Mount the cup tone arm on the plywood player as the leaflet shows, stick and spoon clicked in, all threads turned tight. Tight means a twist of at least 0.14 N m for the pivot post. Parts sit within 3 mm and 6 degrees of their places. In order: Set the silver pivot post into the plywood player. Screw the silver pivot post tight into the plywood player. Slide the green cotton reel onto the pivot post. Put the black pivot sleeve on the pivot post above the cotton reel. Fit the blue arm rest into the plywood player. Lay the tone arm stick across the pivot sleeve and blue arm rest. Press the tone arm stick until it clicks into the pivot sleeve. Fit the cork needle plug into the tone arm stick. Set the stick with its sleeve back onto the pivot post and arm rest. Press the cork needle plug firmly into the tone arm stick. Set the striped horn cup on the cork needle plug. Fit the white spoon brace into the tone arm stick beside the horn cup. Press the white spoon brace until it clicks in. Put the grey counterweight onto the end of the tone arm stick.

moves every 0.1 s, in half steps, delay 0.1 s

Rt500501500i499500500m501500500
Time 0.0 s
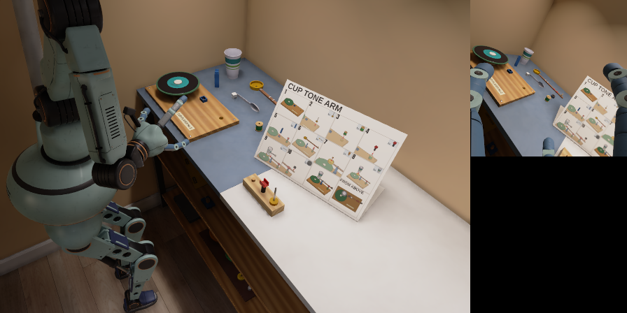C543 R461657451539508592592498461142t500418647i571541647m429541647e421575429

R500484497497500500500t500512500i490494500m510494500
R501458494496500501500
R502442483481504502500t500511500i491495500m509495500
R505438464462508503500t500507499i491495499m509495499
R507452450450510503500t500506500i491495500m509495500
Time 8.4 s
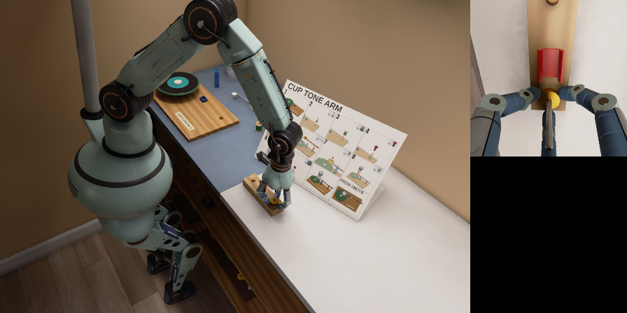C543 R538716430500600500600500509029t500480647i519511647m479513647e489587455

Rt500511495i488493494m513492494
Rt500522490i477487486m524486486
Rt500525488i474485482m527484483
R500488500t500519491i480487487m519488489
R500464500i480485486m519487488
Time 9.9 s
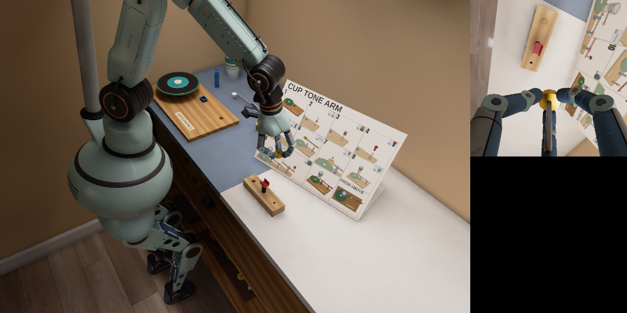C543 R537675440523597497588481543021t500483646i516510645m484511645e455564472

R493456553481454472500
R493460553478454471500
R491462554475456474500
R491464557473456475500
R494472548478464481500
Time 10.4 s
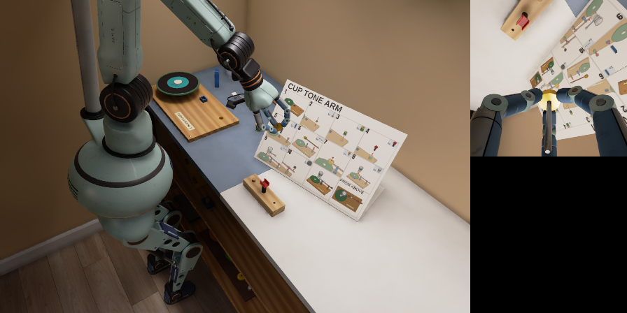C543 R535661456552585494551474582021t500483646i516510645m484511645e433560480

R497486525488480491500
Ri473480479m526482481
hold
hold
hold
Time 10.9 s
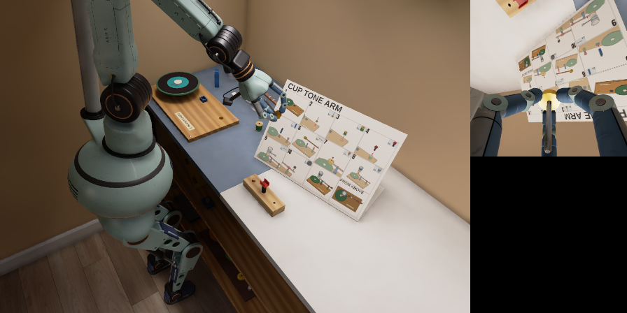C543 R534657462560580495534479592021t500483646i516510645m484510645e425560481

R492508513492490503500
R485518529484478509500
R477528545477466513500
R473534553474458515500
R470536556473454518500
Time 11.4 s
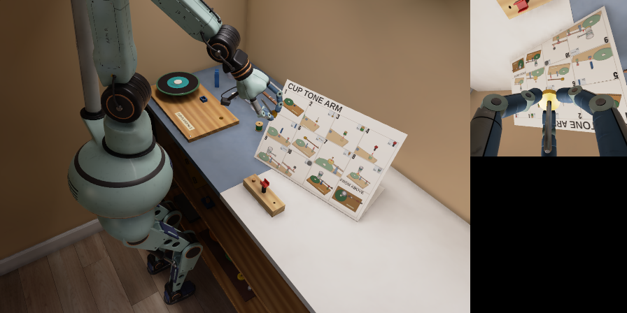C543 R531661468557582496520491598021t500483646i516510645m484510645e425560480

R469536559473454518500
R469538559475452517500
R469538559478452517500i474479479m526482481
R469538559478450517500
R472536559479450516500
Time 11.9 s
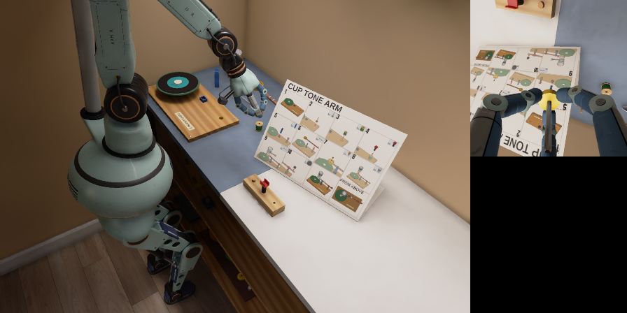C543 R522671484545589497476516596021t500483646i516510645m484510645e428560478

R470538560481450517500
R470538560483448518500
R471538557483448518500
R469538559485448517500
R469536559488448517500
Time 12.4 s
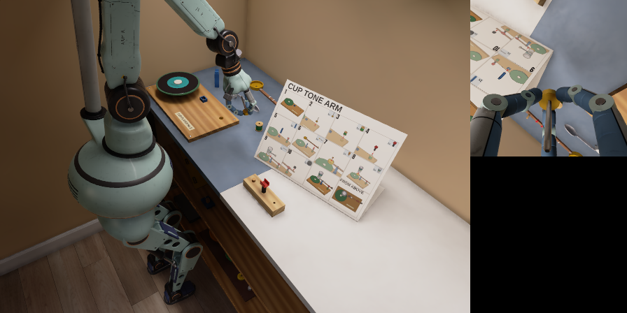C543 R514681499533594498435524572021t500482646i517509645m484510645e437561479

R469536559489448516500
R471538557489448516500
R469540559491446517500
R469538559493446518500
R472536559495446516500
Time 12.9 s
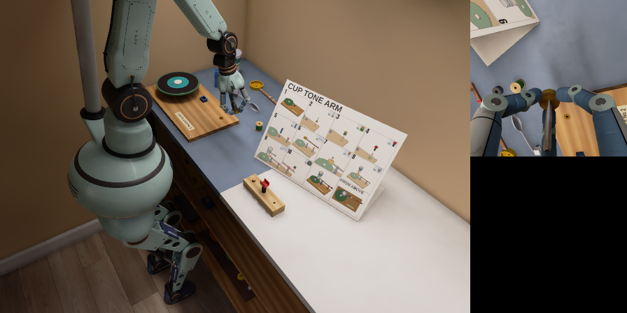C543 R504692516518598498404518523021t500482646i517509645m484510645e448564487

R469538559497446515500t500525486i473480479m525481482
R469540559499446516500
R470544556499446516500
R473546551500452513500
R482548536502468509500
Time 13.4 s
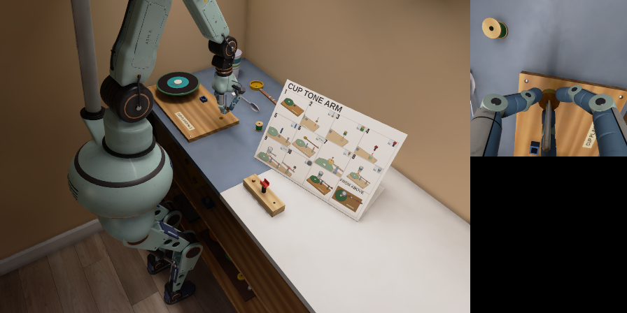C543 R497702531506600500403505477021t500482646i517509645m484509645e458569498

R492544516502484506500
R498526504
R500508500
hold
hold
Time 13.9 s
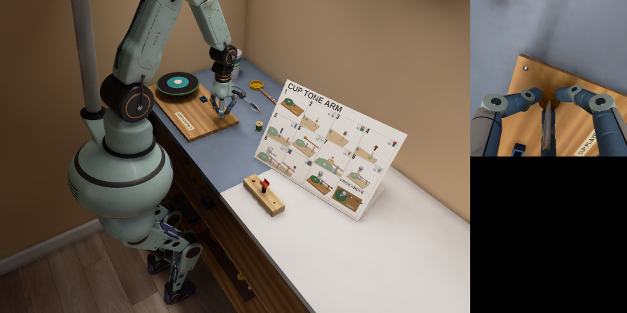C543 R493712537500600500410500457021t500482646i517509645m484509645e464575505

R497504510502500496500
R493506518504500495500
R493506520504500495500
R495506516504500495500
R497504510
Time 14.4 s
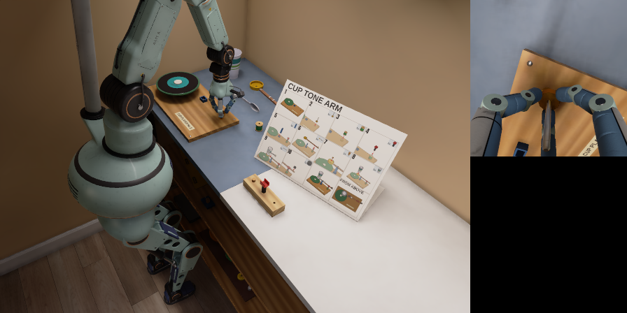C543 R492713540503600502410503457021t500482646i517509645m484509645e463575507

hold
hold
hold
R499504498
R497508500
R497510500
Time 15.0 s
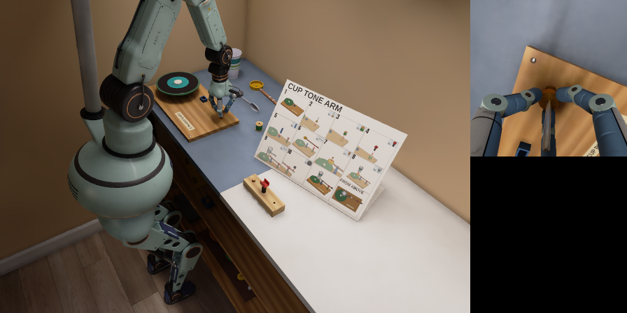C543 R492714541504600503410505457021t500482646i517509645m484509645e463575508

R500510500
R500510500m524482482
R500510500
R500510500
R500508500
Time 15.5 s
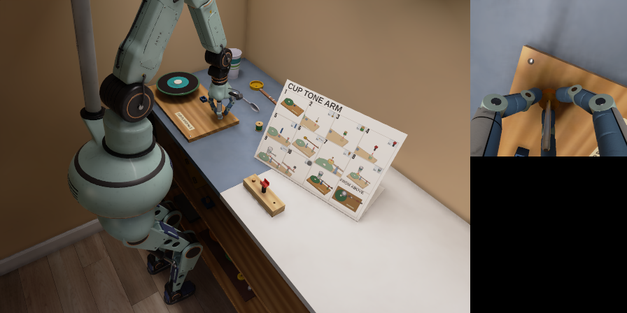C543 R491717541504600503410505457021t500482646i517509645m484509645e465577509

hold
hold
R500500500
hold
R500500500500508500500t501524486i475481481m522484485
R500500500503544500500t501521489i479482485m518486488
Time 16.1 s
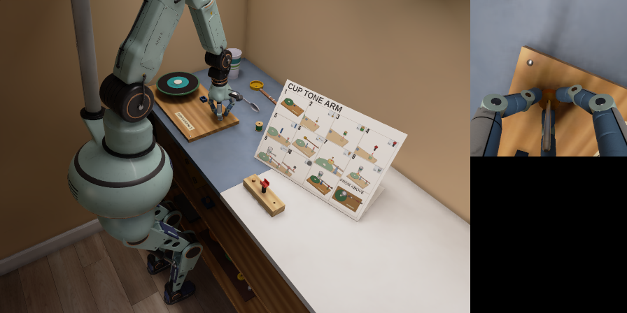C543 R492718541504600503410505457021t500482646i517509645m484509645e465578510

R500500500504582502500t501519490i482484487m515487490
R500500500504600502500t501517492i483485489m513488492
R500500500504604502500t501516492i484486490m512489493
R500500500505604504500i485487491m511489494
R500502500505604504500t501515493i486488491m510490494
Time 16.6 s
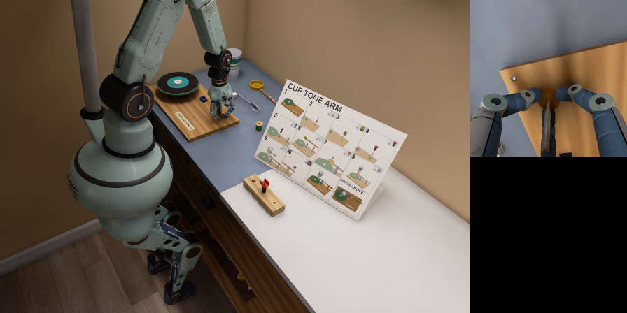C543 R492718541505600503402504518022t500481646i517508645m483509645e465578510

R500502500502604503500t501515493
R500502500502606503500t501515493i487488492m509491494
R500502500504606502500t501514493i487489492
R500502500504604502500t501514493
R498502501505604504500
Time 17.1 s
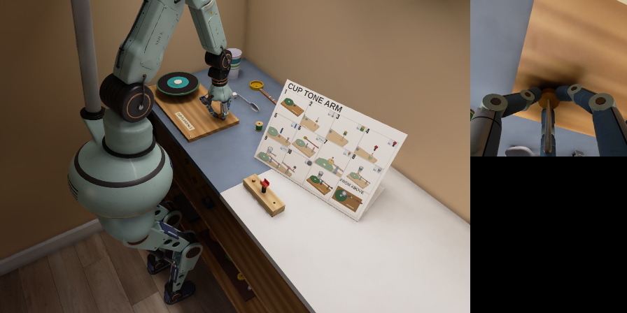C543 R492718541504600503470498595022t500481646i518508646m483509645e465578510

R498502501505604504500
R500502500504604502500
R500502500504604502500t501514494m509493495
R500502503504604502500
R500502503504606502500
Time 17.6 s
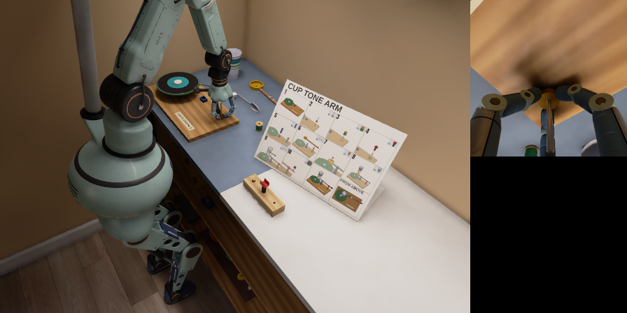C543 R492718541504600503563495578022t500481646i518508646m483508645e465578510

R501502502504606502500
R501502502504606502500
R501502502506604501500
R501502502506604501500
R501502502504604502500
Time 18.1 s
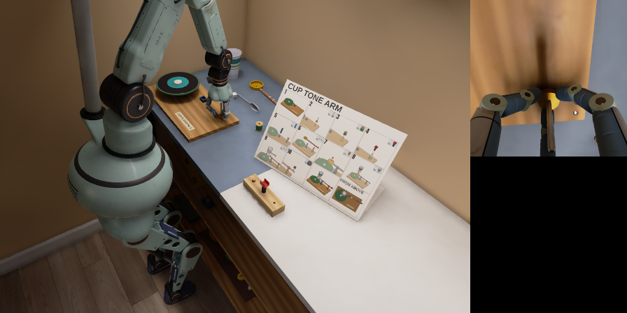C543 R491718541504600503600496500022t500481646i518508646m483508645e465578510

R501502502504606502500
R501500502506604501500
R501500502506604501500
R501502502504604502500
R501500502504604502500t501514494
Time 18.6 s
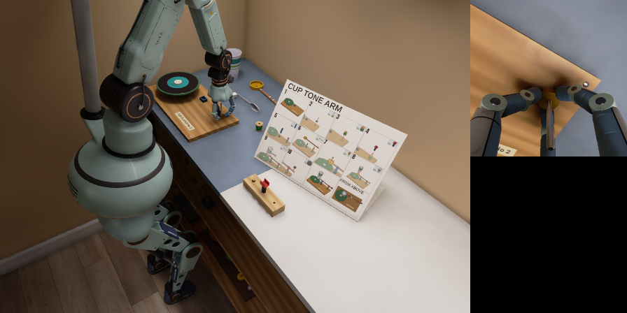C543 R491718541504600503554501416022t500481646i518508646m483508645e465578510

R501500502504604502500t501513494
R501502502503598500500t501513494
R500500500501562502500t501514494m508493496
R500500500500522500500
hold
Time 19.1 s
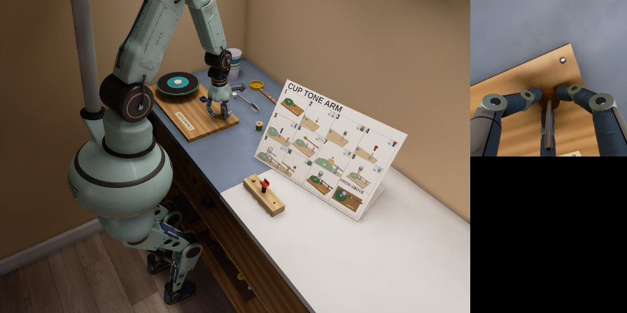C543 R491718541504600503466504406022t500481646i518508646m483509645e465578510

hold
Rt501510496i489491494m506495497
Rt500504498i496497498m502498499
Rt500499500i501501500m499501500
Rt500497500i503502500m497502500
Rt500497500
Rm498501500
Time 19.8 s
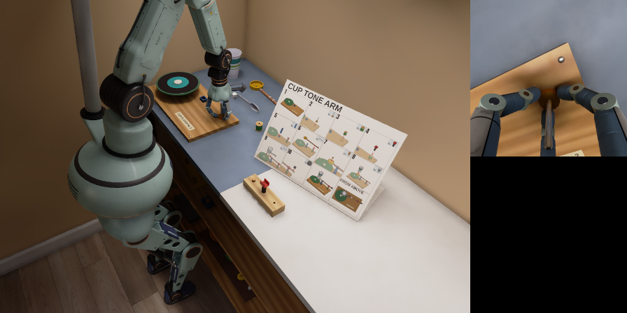C543 R491718541504600503463504407027t500479647i520510646m481510645e465578510

Rt500497500m500500501
Ri501501500m499501501
R500500500500492500500t500498500
R500502500499454498500i500501501m499502501
R500502500496414498500i500501501
R500500500496396498500
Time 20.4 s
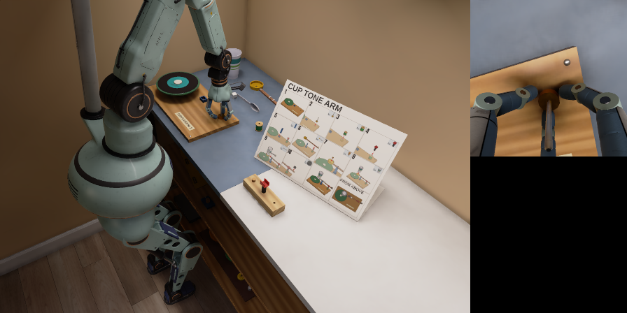C543 R491718541504600503485504401032t500475647i522512646m479512646e465578510

R500500500496390498500i500501500
R502500499496390498500m499500500
R500502500496390498500
R500502500496390498500
R500502500496390498500
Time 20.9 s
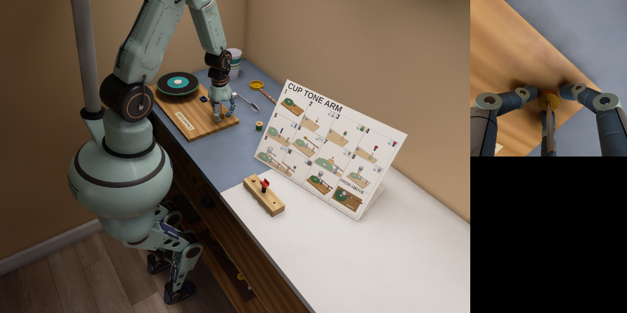C543 R491719541504600503577499437033t500475647i522513647m479512646e466578510

R500500500496390498500
R500502500496390498500t500499500
R500502500496392498500
R500502500496392498500
R502502499496392498500
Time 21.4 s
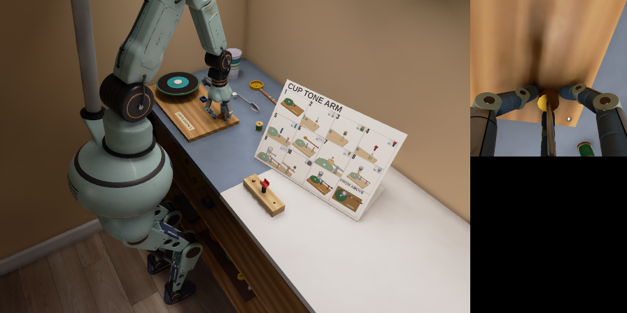C543 R491719541504600503594495535033t500476646i522513647m478512646e466578510

R502500499496392498500
R500500500495390496500
R500502500496390495500t500499501
R500502500496390498500
R500500500496392498500
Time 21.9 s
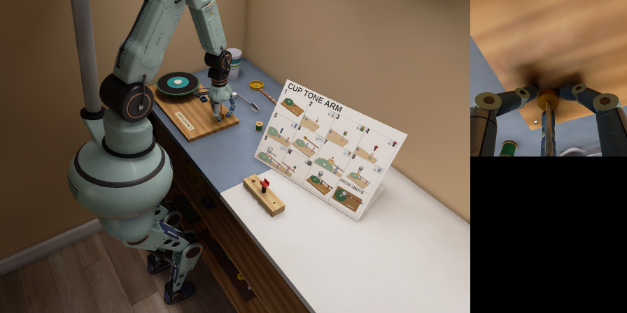C543 R491719541504600503518496598033t500475646i521513647m478512646e466578510

R500502500496390498500
R500502500496390498500
R502502499496392498500
R502502499496392498500
R500500500496390495500i502499500
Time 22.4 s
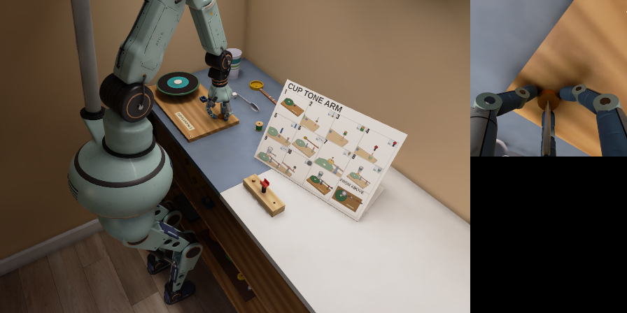C543 R492719541504600503432500573034t500475647i520513646m478512646e466578510

R500500500496390495500
R500502500496390498500i503498500
R500502500496392498500i502499501
R500500500496392498500
R500500500496398498500m500501500
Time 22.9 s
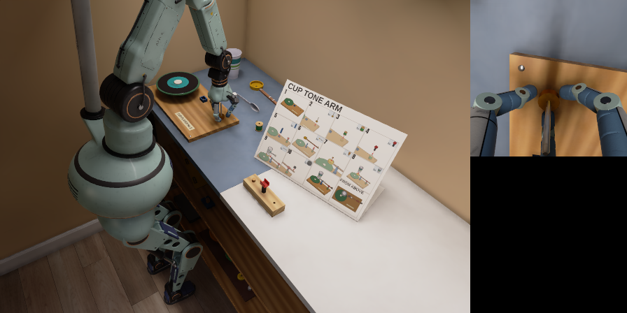C543 R491719541504600503402504479034t500474647i522512646m478512646e466578510

R502500499499436498500
hold
R500502500
Ri501501500
Rt500506499i496498500m504498500
Ri495499500
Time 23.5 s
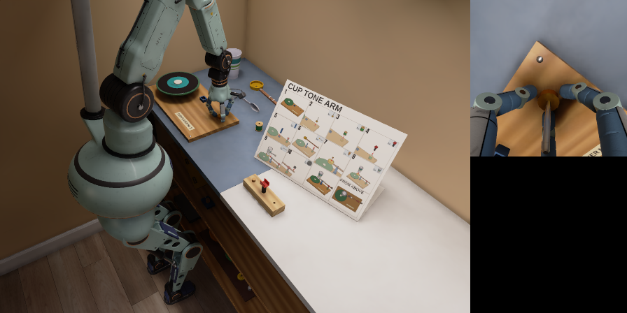C543 R492719541504600503424505435034t500475647i523511647m478513646e466578510

Rt500506500
Rt500505500i495498500m504498500
Rt500499500i495498500m504497500
Rt500502499i499500499m501499499
Rt500507497i493496497m506496497
Rt500513495i487493493m512493493
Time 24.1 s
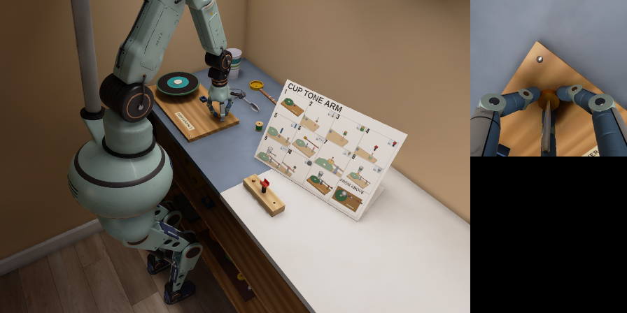C543 R492719541504600503424505435025t500479647i518510647m482510647e466578510

R500500500500508500500t500515493i483491491m516491491
R500500500501546502500
R500500500503586500500t500513494
R499500498504606502500m514490492
R500500500504610502500
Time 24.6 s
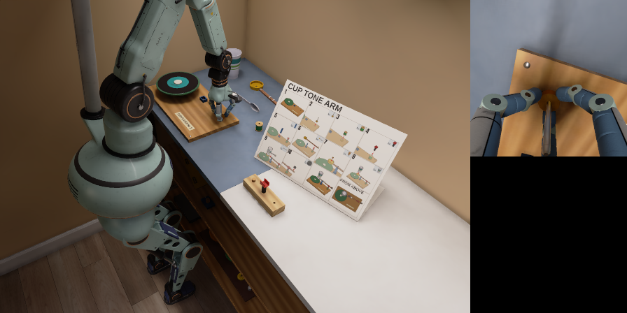C543 R492719541504600503404505474022t500482646i517509646m484510646e466578510

R500500500504610502500
R498500501504610502500
R498500501505610504500
R500500500505610504500
R500500500504610502500
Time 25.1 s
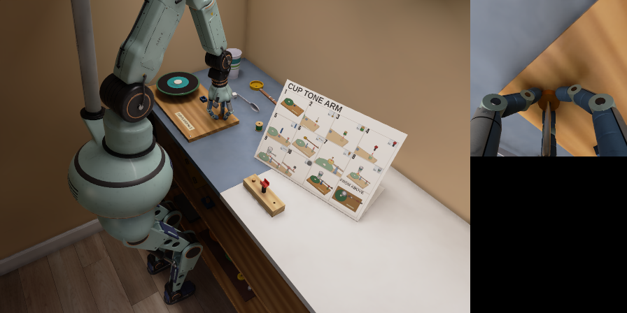C543 R492719541504600503428500570022t500481646i517509646m483510646e466578510

R498500501504612502500
R498500501504610502500
R500500500504610502500
R501500502506610501500
R501500502506612501500
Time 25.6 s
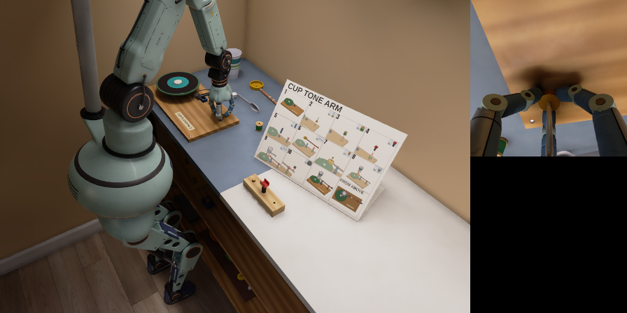C543 R491719541504600502524497597022t500482646i517509646m483510646e466578511

R501500502507610502500
R501500502507610502500
R501500502506610501500
R501500502506610501500
R501500502506610501500
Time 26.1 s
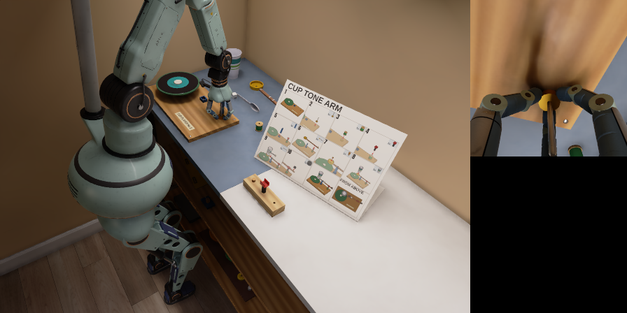C543 R491719541504600503592495538022t500482646i517509646m484511646e466578510

R501500502504610502500
R501500502504610502500
R503500500506612501500
R502500499506610501500
R502500499504610502500
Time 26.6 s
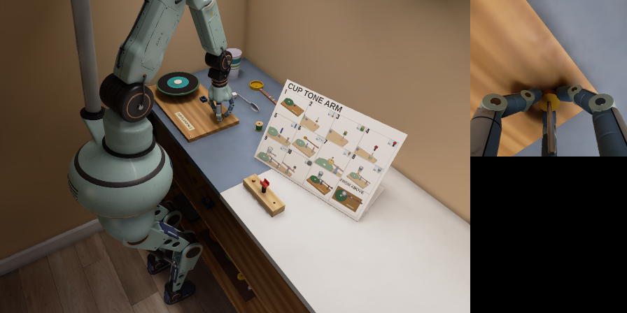C543 R491719541504600503580499440022t500482646i517509646m484511646e466578511

R502500499504610502500i483493491m514489492
R500498500503610500500
R500498500503612500500
R500500500504602502500
R500500500503564500500
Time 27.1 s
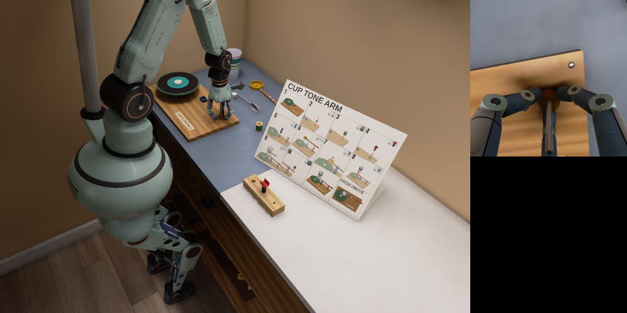C543 R492719541504600503478504402022t500482646i517509646m484510646e466578511

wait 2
Rm513488492
Rt500510496i487495494m510491495
Rt500503499i495498499m503497499
Rt500499500i501501500m499501500
Rt500497500i503502500m497502500
R500500500t500496500i503502500m497502500
hold
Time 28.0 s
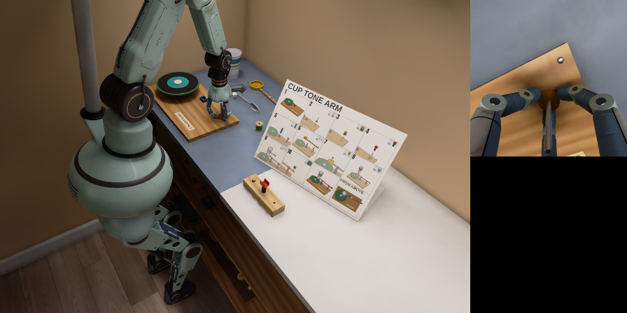C543 R491719541504600503461504408025t500480647i518510647m483511646e466578511

hold
hold
R500500500500494500500m499501500
R500500500499454498500
R500500500496412498500
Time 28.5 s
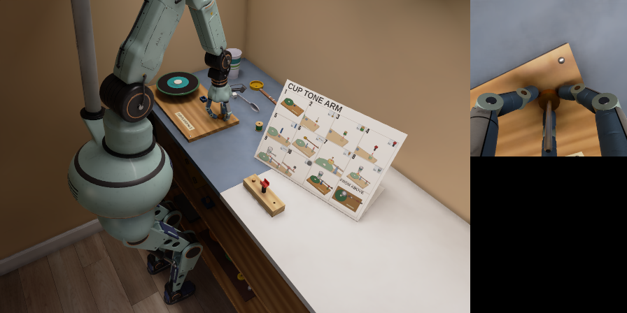C543 R491719541504600503467504406031t500476647i521511647m480513646e466578510

R500500500496394498500
R500500500496390498500t500499500m500499500
R499500498496390498500
R499500498496390498500
R500500500496392498500
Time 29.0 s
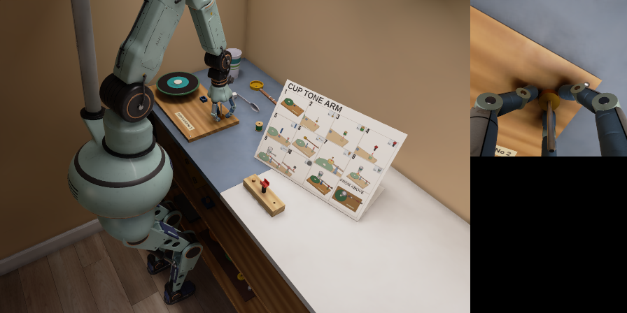C543 R491719541504600503553500416031t500476647i521511647m480512646e466578510

R500500500496390498500
R500500500496390498500
R500500500496390498500
R500500500496390498500
R500500500495388496500
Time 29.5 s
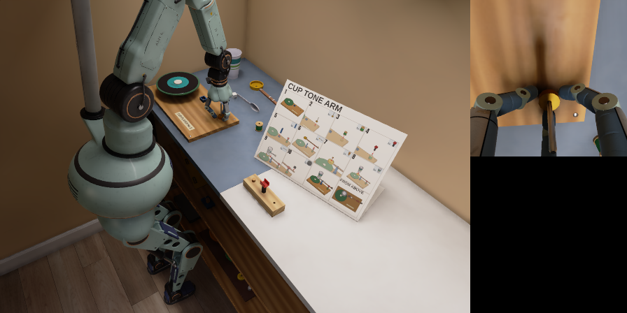C543 R491719541504600503600496502031t500476647i521511647m480512646e466578510

R500500500495390496500t500499500
R500500500496390498500t500499499
R502500499496390498500
R502500499496390498500m499500501
R500500500496390498500t500500501i501501500
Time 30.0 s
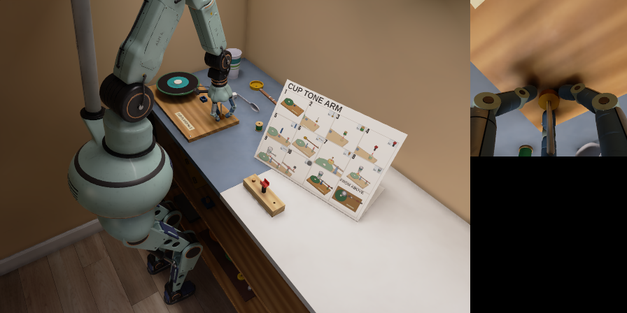C543 R491719541504600503538495592032t500475646i521511647m480512646e465578510

R498500501496392498500t500500501
R500500500496390498500
R500500500496392498500
R500500500495390496500
R500500500495390496500
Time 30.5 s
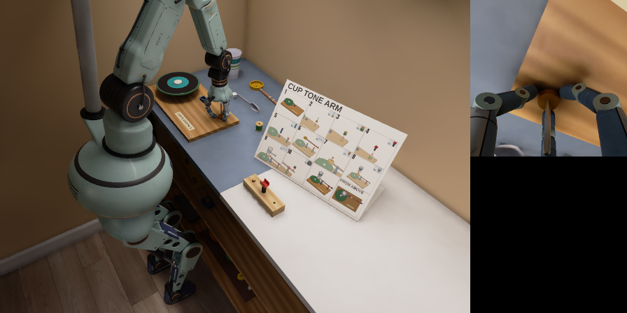C543 R491718541504600503440500580034t500475647i522512647m479512647e466578510

R500500500496390498500
R500500500496390498500
R500500500496390498500
R500500500496390498500
R500500500496392498500m499500500
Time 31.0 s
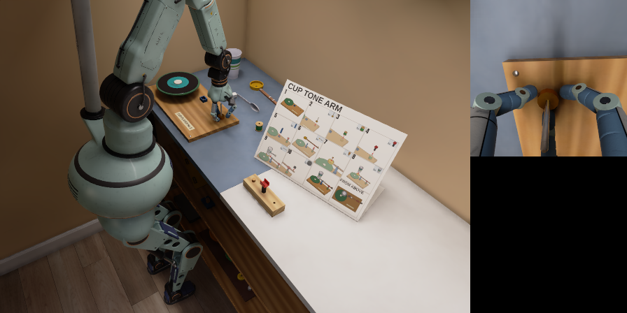C543 R491718541504600503401504489034t500475647i522512647m479512647e465578510

R500500500498396497500
R500500500499436498500
hold
hold
R500500500500500500500
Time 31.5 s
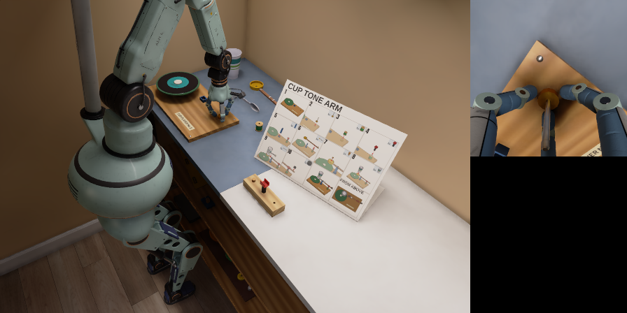C543 R491719541504600503424505435034t500475647i522512647m478512647e465578510

hold
Rt500506500i495498500m505498500
hold
Rt500506500m505498500
Rt500501500i495497500m505497500
Ri500499500m505497500
Rt500505498i495497498m504497498
Rt500511495i489494494m510494494
Rt500514494i485492492m514492492
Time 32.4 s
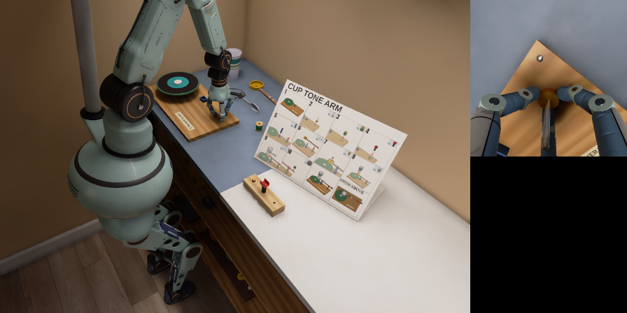C543 R491718541504600503424505435025t500479647i518510647m483510648e465578510

R500500500500508500500t500511495i488493494m511494494
R500500500501546502500
R500500500504586502500
R500500500504606502500m511493494
R499500498504610502500t500512495i486492493m512492493
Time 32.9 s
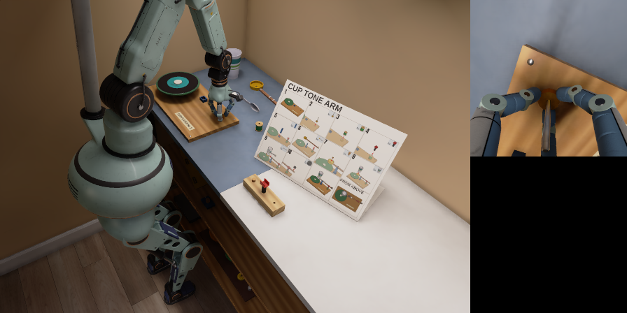C543 R491719541504600503411505454023t500480647i517510646m484510646e466578510

R499500498504610502500t500513494i485491492m514491492
R499500498504610502500t500514494i484491491m515491491
R500500500504610502500m516491491
R500500500505610504500
R499498498505610504500i485490492
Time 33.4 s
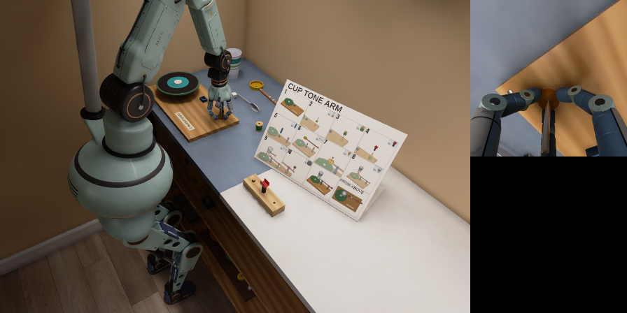C543 R491719541505600503415502553022t500481646i516510646m484509646e466578510

R499498498504608502500
R498500501504608502500
R498500501505610504500
R499498498505612504500
R498498501504610502500
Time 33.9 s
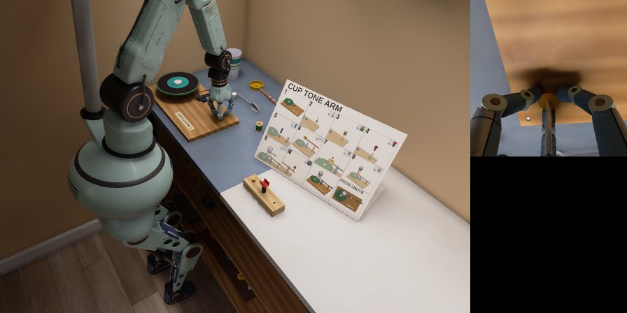C543 R492719541504600503512496599022t500481646i516510646m484510647e466578510

R498500501504610502500
R498498501506612501500
R498498501506610501500
R500500500504610502500
R500498500505610504500
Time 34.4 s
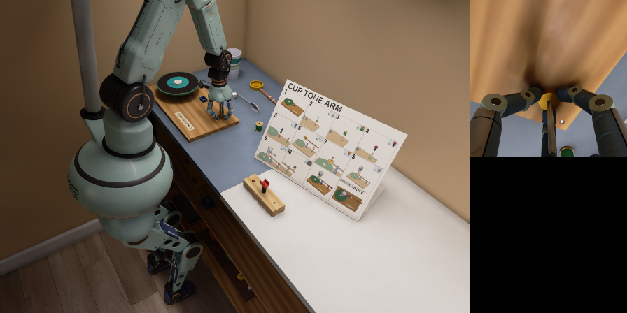C543 R491719541504600503587495549022t500482646i517510647m484510647e466578510

R500498500506610501500
R500500500506610501500
R500498500504610502500t500512495i483490490m515489491
R501498502504610502500
R501498502504608502500
